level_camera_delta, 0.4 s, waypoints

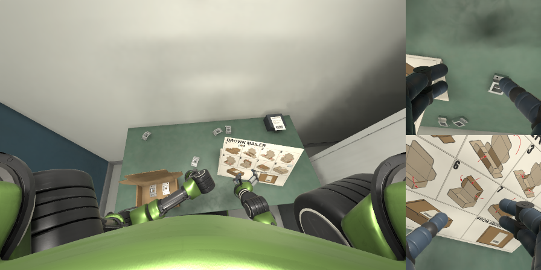R 237 807 188, 38 53 76, 80 -60 2, 62, tips 0 -40 145, 12 39 146, -12 39 147. L -21 846 180, 19 96 22, -97 14 22, 62, tips 0 40 145, 12 -39 147, -12 -39 147. Base. Head 0 62. Camera 986, 0 88 47, 100 0 0

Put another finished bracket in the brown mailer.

R500500501500500500501t500500500i500500500m500500500 L470552633495510518499t500500500i500500500m500500500 B500500500
